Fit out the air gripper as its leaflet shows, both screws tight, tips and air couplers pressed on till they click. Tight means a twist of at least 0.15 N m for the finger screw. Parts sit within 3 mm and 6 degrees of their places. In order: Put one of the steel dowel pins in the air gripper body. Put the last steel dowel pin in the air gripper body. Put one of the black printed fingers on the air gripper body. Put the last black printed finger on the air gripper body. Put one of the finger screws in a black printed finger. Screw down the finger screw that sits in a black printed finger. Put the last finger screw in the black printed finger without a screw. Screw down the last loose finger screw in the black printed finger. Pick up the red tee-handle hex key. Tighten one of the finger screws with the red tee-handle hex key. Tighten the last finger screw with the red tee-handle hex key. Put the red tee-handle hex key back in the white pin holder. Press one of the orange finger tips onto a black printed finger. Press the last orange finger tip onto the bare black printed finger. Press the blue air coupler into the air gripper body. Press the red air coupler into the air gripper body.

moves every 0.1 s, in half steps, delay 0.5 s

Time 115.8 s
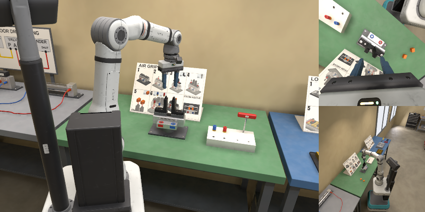C526 R516606527499600501413500451054e461532453

R612516479498408500500
R612520479498408498500
R612520479500410498500
R610522479500412500500
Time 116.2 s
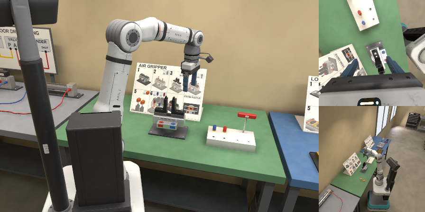C526 R539606523499600501457500410090e471535459

R612524479500416500500
R612528479500418498500
R608530480500422498500
R606534480500428498500
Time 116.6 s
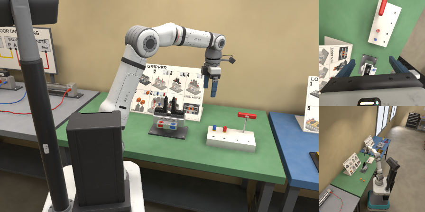C526 R562609519499600500521500402102e486540464

R598544482500436500500
R585552484500444500500
R553552490500458500500
R526546495500472498500
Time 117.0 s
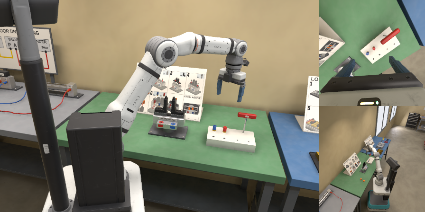C526 R585614514499600500572500430102e503550469

R506528499502486498500
R500512500
hold
hold
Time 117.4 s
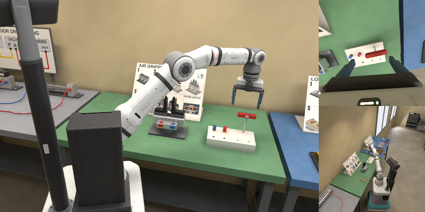C526 R604623511499600499594501467102e519564471

hold
hold
hold
R500512500
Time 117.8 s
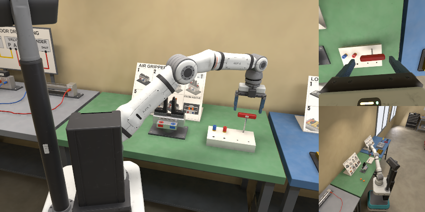C526 R605628511500600500597500475102e522566471

R498524502500498500500
R498530502
R500528500
R500526500
R500526500
hold
R500506500
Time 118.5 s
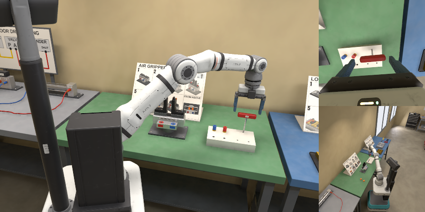C526 R605631511500600500597500476102e522566472

hold
R500500500500500500460
R500498500500500500460
R500498500500500500460
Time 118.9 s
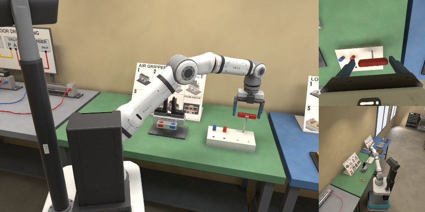C526 R605636511500600500597500476102e522567472

R500500500500500500460
R500500500500500500490
R500500500500500500490
R500500500500500500490
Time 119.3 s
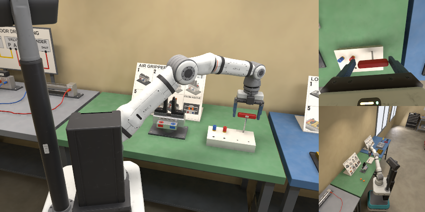C526 R605637511500600500597500476095e522567472

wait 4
R500482500
R498460500
R494436501500498500500
R484422501500496500500
R461416507500488500500
R437416512500482500500
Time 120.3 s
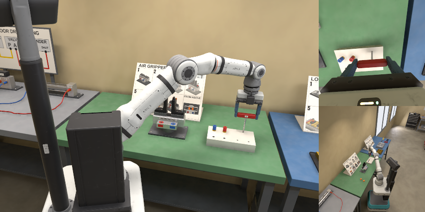C526 R605637511500600500597500476084e522567472

R419420515498476500500
R411426515498474502500
R408430517500470502500
R406432518500470502500
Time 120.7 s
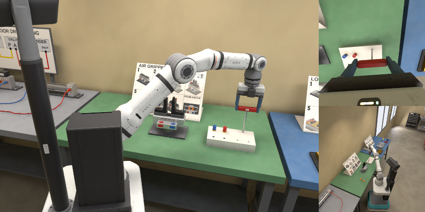C526 R604626511500600500597500477084e520565471

R404434518500468500500
R402438518500466500500
R399442517500466500500
R397446517500466502500
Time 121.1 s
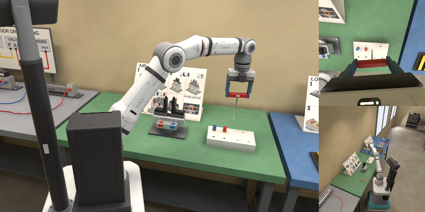C526 R589610514500600499600500493084e508553470

R398450519498464502500
R396452520498464502500
R394456520500464500500
R392460520500464500500
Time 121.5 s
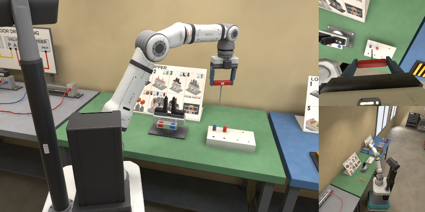C526 R570597517501600500599499516084e492543466

R390468521500464502500
R388478521500466502500
R388492521500466502500
R388506521500468500500
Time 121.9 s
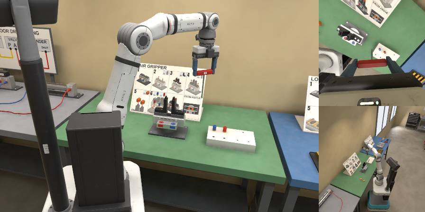C526 R549587521500600499592500540084e478537462

R396532520500470502500
R408556517500472502500
R431580513500474502500
R455590510500478500500
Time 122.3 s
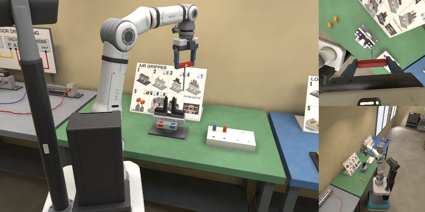C526 R526580525500600500579500561084e466533456

R477580506500484502500
R490556502500490500500
R498530500500494500500
R500512500
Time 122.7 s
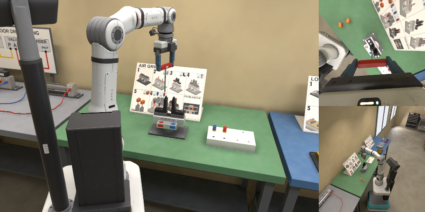C526 R505586528501600500564500577084e457531449

hold
hold
hold
hold
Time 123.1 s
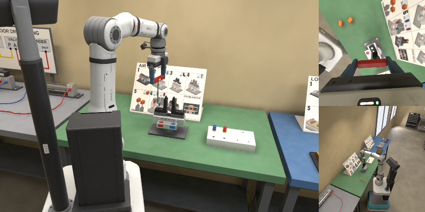C526 R498601530500600499554500584084e456531448

hold
R500504500
R502510500
R502514500
R500512500
R500512500
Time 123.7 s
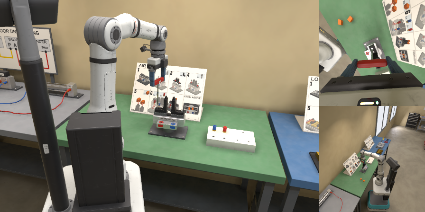C526 R498603530500600499553500585084e456531449

R500510500500506500500
R500508500500538500500
R500504500500572500500
R500502500500592500500
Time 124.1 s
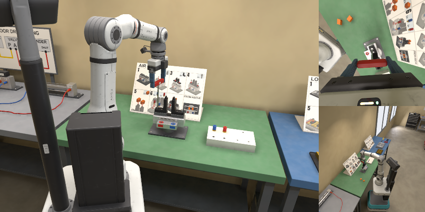C526 R499605530500600499553500585084e457531449

R500502500500596500500
R500502500500598500500
R500502500500598500500
R500502500500598500500
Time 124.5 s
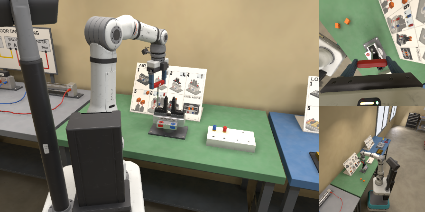C526 R499607530500600500566500575084e457531449

R500502502500598500500
R500502500500598500500
R502502500500596500500
R502502500500596500500
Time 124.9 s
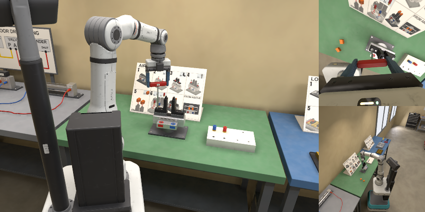C526 R499607530500600500599500517084e457531449

R500502500500594500500
R500502500500584500500
R500502500500570500500
R500502500500562500500
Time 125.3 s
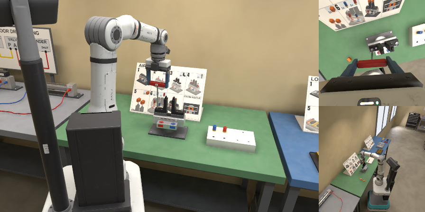C526 R499607530500600500587500451084e457531449

R500502500500560500500
R500502500500560500500
R500502500500560500500
R500502500500562500500
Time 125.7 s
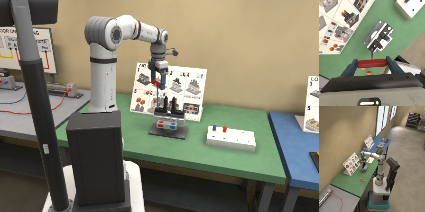C526 R499607530500600500543500410084e457531449

R500502500500560500500
R500502500500540500500
hold
hold
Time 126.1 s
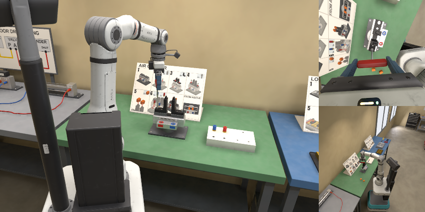C526 R499607530500600500503500400084e457531449

R498502502498506500500
hold
hold
R498500500500494500500
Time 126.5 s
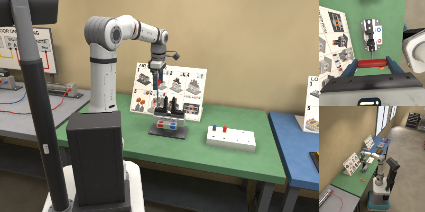C526 R499607530500600501473501404084e457531449

R498496498500484500500
R500480490500474500500
R502464477498466500500
R509464450498440500500
